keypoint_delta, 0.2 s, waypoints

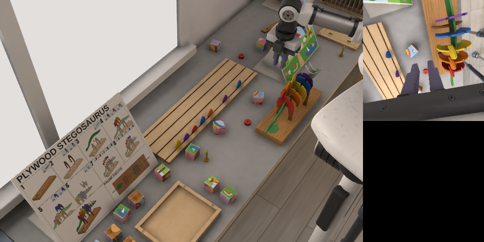R 339 1017 1156, 1 100 -1, 78 -1 -62, 18. Base. Camera 1232, -1 75 66, 100 1 0

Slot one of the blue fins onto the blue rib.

R431570548498499504498501504 B500500500
